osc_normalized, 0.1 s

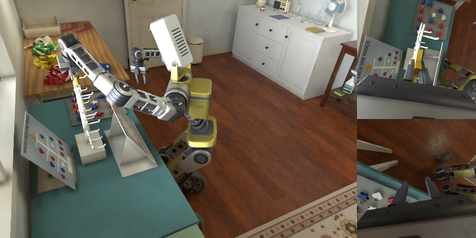R 351 -345 170, -9 -5 -99, -97 25 7, 45. L 517 213 462, 23 -35 -91, -84 -55 0, 12. Base. Camera -92 1265 1026, 9 -81 -58, -99 -13 2

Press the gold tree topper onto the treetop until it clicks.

[0.000, 0.000, 0.000, 0.000, 0.000, 0.000, 0.17, 0.000, -0.001, -0.015, 0.000, 0.000, 0.000, 0.99, 0.000, 0.000, 0.000]
